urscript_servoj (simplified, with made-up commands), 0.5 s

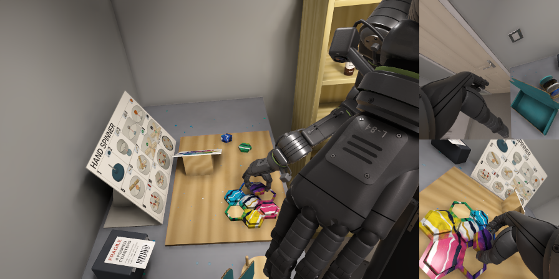R joints -34 14 10 120 -16 -67 63, 282 -381 59, 0 -1 -100, 55 -84 1, 42, tips 13 12 104, 20 66 105, 5 66 105, -8 36 47, -18 35 43. L joints 127 16 -111 88 91 -69 72, 567 6 519, 0 0 -100, -100 0 0, 81, tips 13 10 103, 18 -89 104, 3 -90 105, -11 -90 102, -24 -88 86. Torso joints 938. Base. Camera 708 84 749, -40 -68 -61, -82 57 -10
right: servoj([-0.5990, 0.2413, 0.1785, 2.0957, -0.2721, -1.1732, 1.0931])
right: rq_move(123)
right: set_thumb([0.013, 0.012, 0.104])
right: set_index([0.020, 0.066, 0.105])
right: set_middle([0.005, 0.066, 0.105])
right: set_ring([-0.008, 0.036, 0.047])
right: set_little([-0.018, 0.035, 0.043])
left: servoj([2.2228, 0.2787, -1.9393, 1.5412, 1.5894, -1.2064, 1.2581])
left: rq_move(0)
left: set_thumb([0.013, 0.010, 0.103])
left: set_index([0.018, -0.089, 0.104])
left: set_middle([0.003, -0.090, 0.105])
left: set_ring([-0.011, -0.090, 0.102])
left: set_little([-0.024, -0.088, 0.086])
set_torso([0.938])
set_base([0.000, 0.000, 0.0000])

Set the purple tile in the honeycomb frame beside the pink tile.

right: servoj([-0.6152, 0.1901, 0.1241, 2.0780, -0.3934, -1.2228, 1.2635])
right: rq_move(172)
right: set_thumb([0.013, 0.024, 0.103])
right: set_index([0.019, 0.059, 0.104])
right: set_middle([0.005, 0.061, 0.104])
right: set_ring([-0.009, 0.036, 0.047])
right: set_little([-0.018, 0.034, 0.044])
set_base([0.000, 0.000, -0.0002])
